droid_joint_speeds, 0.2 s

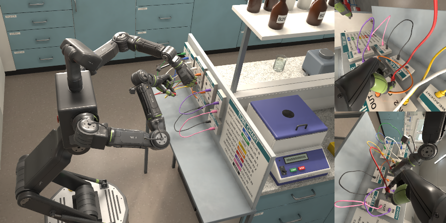R joints 75 9 -49 118 28 -108 -13, 487 -7 276, 70 -37 -61, 45 89 -2, 2, tips 15 35 124, 16 58 125, 7 45 63, -10 43 56, -22 41 51. L joints 105 35 -95 84 88 -49 -60, 649 122 220, 76 20 -62, 0 95 30, 2, tips 15 -34 124, 16 -57 126, 7 -45 63, -10 -43 56, -22 -42 51. Torso joints 370. Base. Camera 2 -1329 1373, 25 71 -66, 96 -27 7

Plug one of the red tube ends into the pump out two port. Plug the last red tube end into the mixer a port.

[0.00, 0.01, 0.01, 0.01, 0.01, 0.00, -0.01, 1.00, 0.000, 0.000, 0.000, 0.000, 0.000, 0.000, 0.000, 0.000, 0.000, 0.000, 0.000, 0.000, 0.000, 0.000, 0.000, 0.00, -0.02, 0.00, -0.01, -0.01, 0.00, 0.01, 1.00, 0.000, 0.000, 0.000, 0.000, 0.000, 0.000, 0.000, 0.000, 0.000, 0.000, 0.000, 0.000, 0.000, 0.000, 0.000, 0.000, 0.000, 0.000, 0.00]
